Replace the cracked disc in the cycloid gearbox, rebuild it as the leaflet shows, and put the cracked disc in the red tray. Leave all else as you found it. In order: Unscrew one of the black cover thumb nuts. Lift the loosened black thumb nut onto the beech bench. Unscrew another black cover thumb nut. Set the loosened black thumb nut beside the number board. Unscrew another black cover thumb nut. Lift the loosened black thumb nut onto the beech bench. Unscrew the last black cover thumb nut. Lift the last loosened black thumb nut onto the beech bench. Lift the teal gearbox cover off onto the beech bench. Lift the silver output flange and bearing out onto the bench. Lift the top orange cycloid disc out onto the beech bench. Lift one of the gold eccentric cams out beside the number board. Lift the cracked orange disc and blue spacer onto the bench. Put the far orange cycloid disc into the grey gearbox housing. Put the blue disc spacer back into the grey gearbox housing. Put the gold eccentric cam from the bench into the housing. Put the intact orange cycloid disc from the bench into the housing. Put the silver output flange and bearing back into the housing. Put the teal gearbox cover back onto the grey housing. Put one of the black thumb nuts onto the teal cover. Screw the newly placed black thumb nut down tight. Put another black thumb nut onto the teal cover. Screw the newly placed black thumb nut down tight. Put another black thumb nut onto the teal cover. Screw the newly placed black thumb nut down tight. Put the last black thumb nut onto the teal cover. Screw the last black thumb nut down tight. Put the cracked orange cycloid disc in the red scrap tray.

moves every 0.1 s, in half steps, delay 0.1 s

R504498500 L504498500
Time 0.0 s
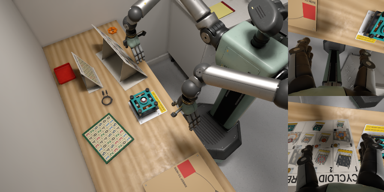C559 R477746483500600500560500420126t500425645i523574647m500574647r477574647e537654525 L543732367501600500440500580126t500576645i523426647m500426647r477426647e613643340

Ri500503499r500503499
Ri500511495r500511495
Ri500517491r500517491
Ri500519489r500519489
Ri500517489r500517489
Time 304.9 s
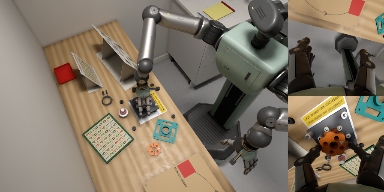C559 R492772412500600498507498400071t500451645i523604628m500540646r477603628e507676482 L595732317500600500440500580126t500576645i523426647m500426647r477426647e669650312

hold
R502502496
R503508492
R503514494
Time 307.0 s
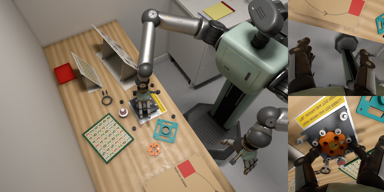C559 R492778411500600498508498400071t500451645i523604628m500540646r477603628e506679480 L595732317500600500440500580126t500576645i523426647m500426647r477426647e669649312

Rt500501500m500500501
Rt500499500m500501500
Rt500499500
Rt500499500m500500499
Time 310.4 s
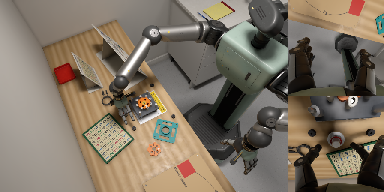C559 R458783404500600501548501412076t500452645i523603629m500545646r477602629e507686457 L595732317500600500440500580126t500576645i523426647m500426647r477426647e669649312

R502516502t500508500m500488500
Rt500506500m500489500
Rt500507500m500495500
Rt500509500m500496500
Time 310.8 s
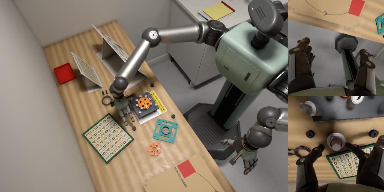C559 R458786404500600501547501412054t500460645i523603629m500532647r477602629e506689457 L595732317500600500440500580126t500576645i523426647m500426647r477426647e669650312

Rt500503499m500495499
Rt500501500m500499500
Rt500502500m500498500
Rt500505500m500496500
Rm500496500
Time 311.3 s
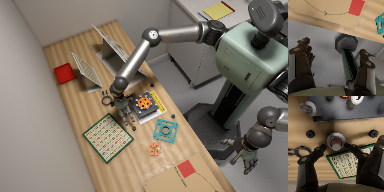C559 R458786404500600501548501412046t500465645i523603629m500529646r477602629e506689457 L595732317500600500440500580126t500576645i523426647m500426647r477426647e669650312

Rt500505500m500496500
Rt500505500m500496500
Rt500505500m500496500
Rt500505500m500496500
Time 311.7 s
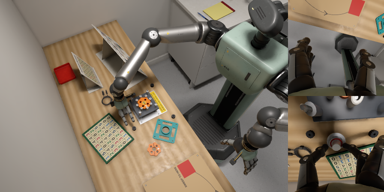C559 R458786404500600501548501412036t500471645i523603629m500524646r477602629e506689457 L595732317500600500440500580126t500576645i523426647m500426647r477426647e669650312

Rt500505500m500496500
Rt500505500m500496500
Rt500505500m500496500
Rt500505500m500501500
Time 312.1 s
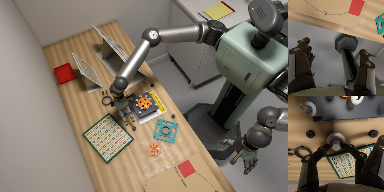C559 R458786404500600501548501412027t500476645i523603629m500520646r477602629e506689457 L595732317500600500440500580126t500576645i523426647m500426647r477426647e669650312

Rt500504500m500501500
Rt500505500
Rt500503499i500499501m500493498r500499501
Rt500508497i500496503m500484495r500495505
Rt500513494i500493506m500476490r500494505
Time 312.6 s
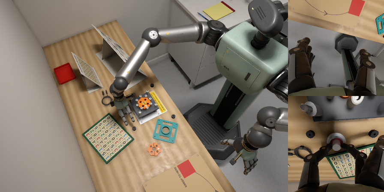C559 R458786404500600501548501412022t500481645i523603629m500520646r477602629e506689457 L595732317500600500440500580126t500576645i523426647m500426647r477426647e669650312

Rm500478491r500494505
Rt500514494i500494505r500492506
Ri500494505r500495504
Ri500493505
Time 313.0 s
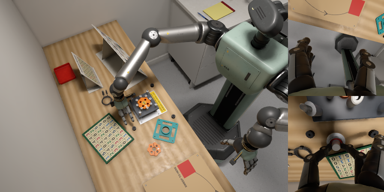C559 R458786404500600501548501412018t500482644i523596635m500517646r477593637e506689457 L595732317500600500440500580126t500576645i523426647m500426647r477426647e669650312

Rr500499501
R502488500
R504476500
R504454502
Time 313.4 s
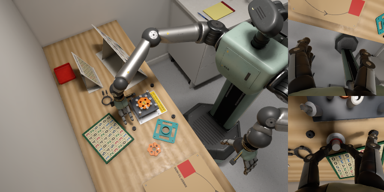C559 R458786404500600501547501412018t500482644i523587641m500517646r477589640e506689457 L595732317500600500440500580126t500576645i523426647m500426647r477426647e669650312

R506432505
R518414506
R529404509500502500500
R549408515e511442535
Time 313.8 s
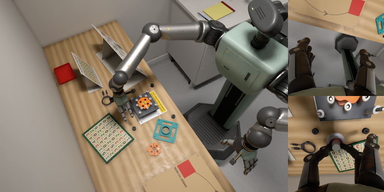C559 R460773405499600500548501412018t500482644i523586642m500517646r477588641e507682460 L594732317500600500440500580126t500576645i523426647m500426647r477426647e669650312

R568420520e516436548
R586446526e515446558
R600474529e513462559
R598506529e507482551
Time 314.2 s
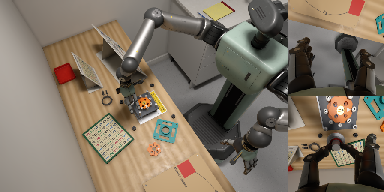C559 R473757408499600500547501412018t500482644i523586642m500517646r477588641e510669471 L595732317500600500440500580126t500576645i523426647m500426647r477426647e669650312

R586528526
R559538518500502498500
R529538509
R512526503
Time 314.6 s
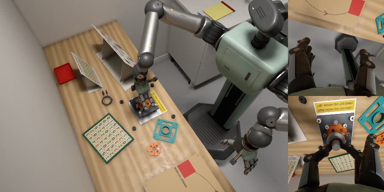C559 R491761413499600500546501411018t500482644i523586642m500517646r477588641e510668482 L595732317500600500440500580126t500576645i523426647m500426647r477426647e669650312

hold
R502498500500500500500
hold
hold
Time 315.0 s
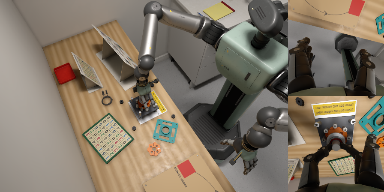C559 R492765414500600501546501411018t500482644i523586642m500517646r477588641e510670482 L594732317500600500440500580126t500576645i523426647m500426647r477426647e669650312

R502500500
R502506498
R500508498
R500508500
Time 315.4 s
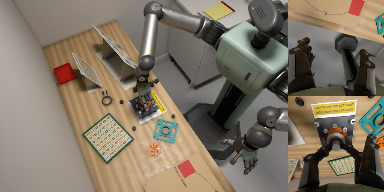C559 R492766413500600501546501411018t500482644i523586642m500517646r477588641e509670481 L595732317500600500440500580126t500576645i523426647m500426647r477426647e669650312

R502506502
hold
hold
R502504504
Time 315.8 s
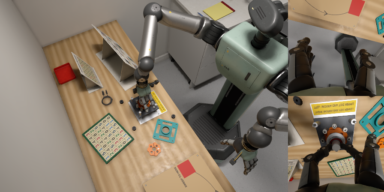C559 R492767413500600501546501411018t500482644i523586642m500517646r477588641e509671481 L595732317500600500440500580126t500576645i523426647m500426647r477426647e669650312

R500510504
R500514504
R502512502
R502508502
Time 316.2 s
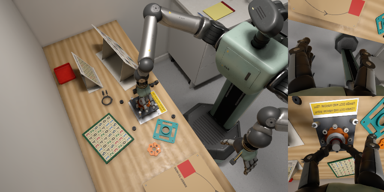C559 R491769413500600501546501411018t500482644i523586642m500517646r477588641e509672481 L595732317500600500440500580126t500576645i523426647m500426647r477426647e669650312

hold
hold
hold
R502500500
R502504500
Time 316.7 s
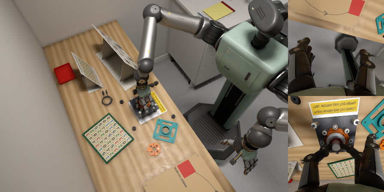C559 R491771414500600501546501411018t500482644i523586642m500517646r477588641e508673481 L595732317500600500440500580126t500576645i523426647m500426647r477426647e669650312

hold
hold
hold
R502498500t500507498i500501499m500489496
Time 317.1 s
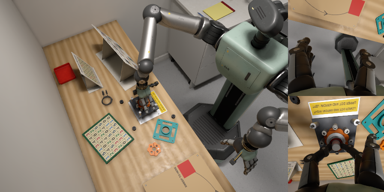C559 R491772414500600501546501411018t500482644i523586642m500517646r477588641e508673481 L595732317500600500440500580126t500576645i523426647m500426647r477426647e669650312

Rt500500499i500501500m500499500r500501500
Rt500499500m500501500
hold
Rt500499500m500501500
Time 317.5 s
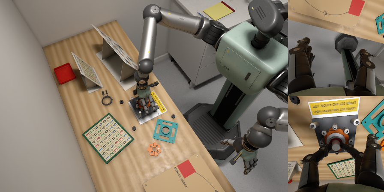C559 R491772413500600501546501411022t500480644i523586642m500519646r477588641e508673481 L595732317500600500440500580126t500576645i523426647m500426647r477426647e669650312

Rm500501500r500500501
Rt500495500m500505500r500501500
Rt500490500i500508494m500509500r500507495
Rt500487500i500511492m500511500
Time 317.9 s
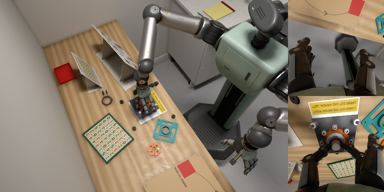C559 R491772413500600501546501411027t500477644i523587641m500522646r477589640e508673480 L595732317500600500440500580126t500576645i523426647m500426647r477426647e669650312

Rt500487500i500511492m500512500r500507495
Rt500490500i500509493m500510500r500507494
Ri500506495r500507494
Rr500504496
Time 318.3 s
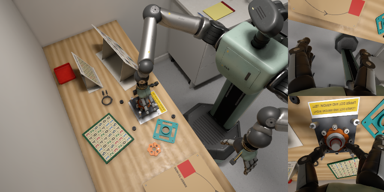C559 R491772413500600501546501411052t500464645i523599632m500534646r477597634e508673480 L595732317500600500440500580126t500576645i523426647m500426647r477426647e669650312

hold
Rr500504496
Ri500501499r500504496
R502488502r500504497
R502470502
R506456497500496500500
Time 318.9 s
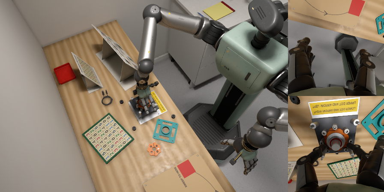C559 R491771413500600501546501411056t500462645i523602630m500536646r477597634e508673481 L595732317500600500440500580126t500576645i523426647m500426647r477426647e669650312

R513454491500490500500r500504496e511472489
R525462474500482500500
R543480452502472500500r500504497
R559498431502466500500
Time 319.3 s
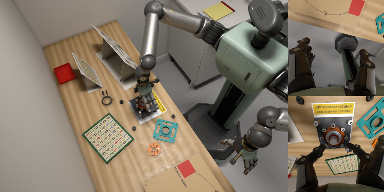C559 R494762411500600500552500415056t500462645i523602629m500536646r477599632e510668479 L595732317500600500440500580126t500576645i523426647m500426647r477426647e669650312

R565516424500464500500
R568528422498462500500r500501499e506504418
R565536426500462500500e510506415
R561544429500462500500e510518415
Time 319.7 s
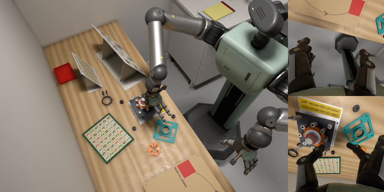C559 R507765395499600501573501432056t500462645i523602629m500536646r477603629e511667464 L595732316500600500440500580126t500576645i523426647m500426647r477426647e669650312

R559554431498462498500e512526417
R554562439498462498500
R545568450498464500500
R531566465498470500500
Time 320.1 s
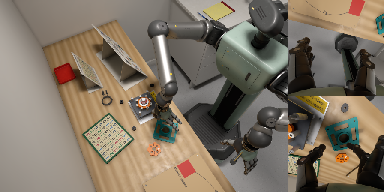C559 R519776380500600501589501455056t500462645i523602629m500536646r477602629e514671446 L595732316500600500440500580126t500576645i523426647m500426647r477426647e669649312

R516552483498482500500
R506536497498490500500
hold
hold
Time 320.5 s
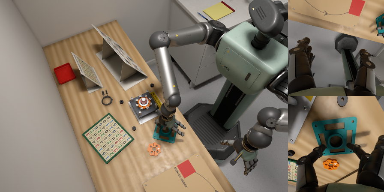C559 R523788374500600501595500470056t500462645i523602629m500536646r477602629e515679438 L595732316500600500440500580126t500576645i523426647m500426647r477426647e669650312

hold
hold
R500500502
hold
R498500504
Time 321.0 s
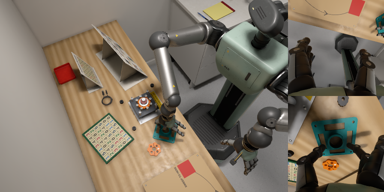C559 R523789374500600501595500470056t500462645i523602629m500536646r477602629e515679438 L595732316500600500440500580126t500576645i523426647m500426647r477426647e669650312

hold
hold
hold
R502510500500498502500
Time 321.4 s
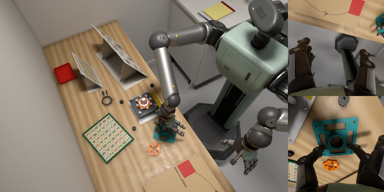C559 R523789374500600501595500470056t500462645i523602629m500536646r477602629e515679438 L595732316500600500440500580126t500576645i523426647m500426647r477426647e669650312

R502522498500496502500
R504528500500496500500
R502526502
R500516502
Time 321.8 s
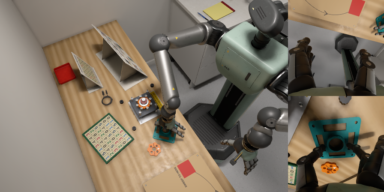C559 R523793374499600501596501472056t500462645i523602629m500536646r477602629e515681437 L595732316500600500440500580126t500576645i523426647m500426647r477426647e669650312

hold
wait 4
R502496504
hold
hold
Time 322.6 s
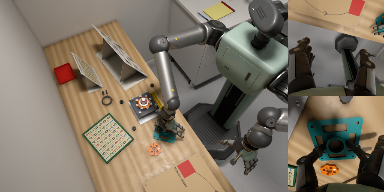C559 R523795374499600501596501472057t500462645i523602629m500536646r477602629e515683436 L595732316500600500440500580126t500576645i523426647m500426647r477426647e669650312

hold
Rt500503500m500497500
Rt500505500m500495500
hold
Rt500505500m500495500
Ri500499501m500493499
Rt500512498i500496504m500481496r500495504
Rt500520495i500494505m500469490r500494505
Rt500522494i500494505m500468489r500494505
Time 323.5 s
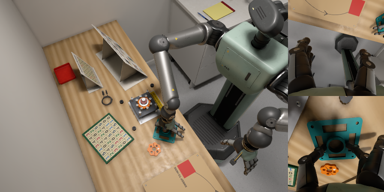C559 R523795374499600501596501472049t500466645i523601631m500532646r477600631e515683436 L595732316500600500440500580126t500576645i523426647m500426647r477426647e669650312

Rt500523493i500492506m500467488r500494505
Ri500495504r500494505
Ri500496502r500493505
Rr500493504
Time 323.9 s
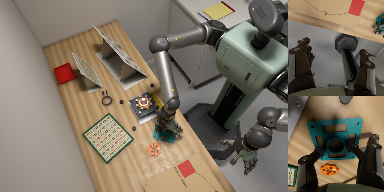C559 R523795374499600501596501472048t500467645i523590639m500532646r477594637e515683436 L595732316500600500440500580126t500576645i523426647m500426647r477426647e669650312

hold
R500492502i500502499r500495503
R500482502r500493504
R500464504
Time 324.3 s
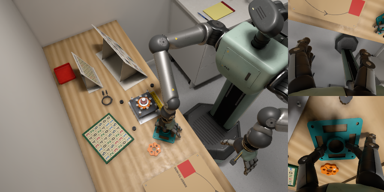C559 R523794374499600501596501472048t500467644i523586642m500532646r477586641e515682437 L595732316500600500440500580126t500576645i523426647m500426647r477426647e669650312

R499446506e505466511
R493430513e506452521
R481416526500498500500r500498501
R470412541500484500500
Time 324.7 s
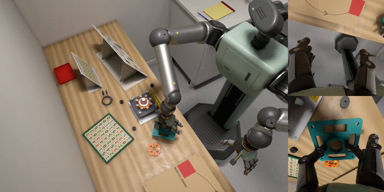C559 R522782376499600501596501472048t500467644i523589640m500532646r477581644e516675440 L595732316500600500440500580126t500576645i523426647m500426647r477426647e669650312

R461418553500460500500
R452430562502444500500
R448442567502438500500
R445450571500436500500e495478572
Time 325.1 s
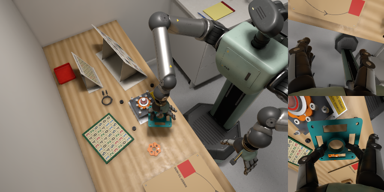C559 R513765387499600501600501503047t500467644i523589640m500532646r477580645e515664453 L595732317500600500440500580126t500576645i523426647m500426647r477426647e669650312

R443460575500436500500
R440474579500448500500
R438486581500468500500e488514567
R443502571502486500500e485526557
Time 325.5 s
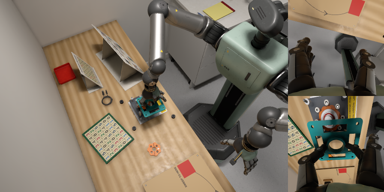C559 R500758403499600500590500543047t500467644i523589640m500532646r477580645e515659470 L595732317500600500440500580126t500576645i523426647m500426647r477426647e669650312

R457520554
R473530534
R489534515
R499528506
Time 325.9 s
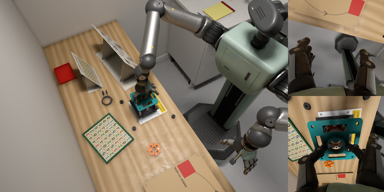C559 R492763413500600501589500546047t500467644i523589640m500532646r477580645e512664480 L594732317500600500440500580126t500576645i523426647m500426647r477426647e669650312

hold
hold
R502498502
hold
hold
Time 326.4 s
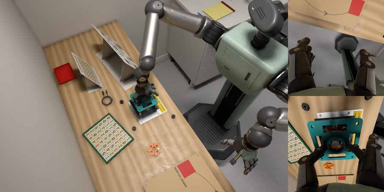C559 R492766414499600501589500546047t500467644i523589640m500532646r477580645e511666480 L595732317500600500440500580126t500576645i523426647m500426647r477426647e669650312

R502498500
R504498498
hold
hold
hold
